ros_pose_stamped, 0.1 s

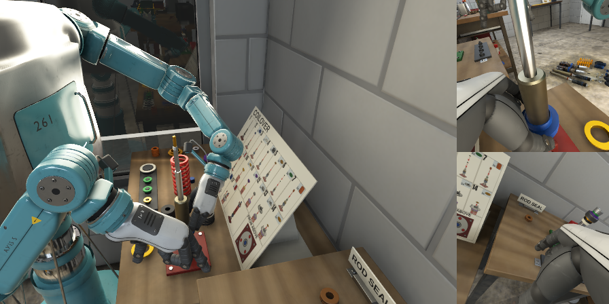R 439 -220 920, 0 14 -99, 100 -4 0, 72, tips 15 -12 123, 16 105 124, 6 44 74. L 403 -18 802, -52 -13 -85, -24 97 0, 33, tips 16 -13 125, 14 -80 125, 7 -44 67. Base. Camera 573 -535 1329, -10 85 -51, 99 12 0
right_pose: {position: {x: 0.4389, y: -0.2203, z: 0.9203}, orientation: {x: -0.721, y: -0.689, z: -0.049, w: 0.048}}
right_gripper: {position: 0.0720}
right_thumb: {thumb_x: 0.0151, thumb_y: -0.0123, thumb_z: 0.1230}
right_index: {index_x: 0.0156, index_y: 0.1055, index_z: 0.1238}
right_middle: {middle_x: 0.0061, middle_y: 0.0440, middle_z: 0.0740}
left_pose: {position: {x: 0.4034, y: -0.0182, z: 0.8024}, orientation: {x: 0.118, y: -0.954, z: 0.034, w: 0.275}}
left_gripper: {position: 0.0334}
left_thumb: {thumb_x: 0.0157, thumb_y: -0.0132, thumb_z: 0.1245}
left_index: {index_x: 0.0141, index_y: -0.0796, index_z: 0.1253}
left_middle: {middle_x: 0.0066, middle_y: -0.0437, middle_z: 0.0674}
base: {forward: 0.0000, left: 0.0000, turn_left: 0.000}

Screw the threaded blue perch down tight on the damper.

right_pose: {position: {x: 0.4391, y: -0.2203, z: 0.9201}, orientation: {x: -0.721, y: -0.689, z: -0.049, w: 0.048}}
right_gripper: {position: 0.0716}
right_thumb: {thumb_x: 0.0150, thumb_y: -0.0120, thumb_z: 0.1231}
right_index: {index_x: 0.0158, index_y: 0.1056, index_z: 0.1242}
right_middle: {middle_x: 0.0061, middle_y: 0.0440, middle_z: 0.0738}
left_pose: {position: {x: 0.4041, y: -0.0185, z: 0.8014}, orientation: {x: -0.028, y: -0.961, z: -0.008, w: 0.277}}
left_gripper: {position: 0.0186}
left_thumb: {thumb_x: 0.0170, thumb_y: -0.0418, thumb_z: 0.1185}
left_index: {index_x: 0.0180, index_y: -0.0485, index_z: 0.1183}
left_middle: {middle_x: 0.0066, middle_y: -0.0437, middle_z: 0.0644}
base: {forward: -0.0001, left: 0.0000, turn_left: 0.000}
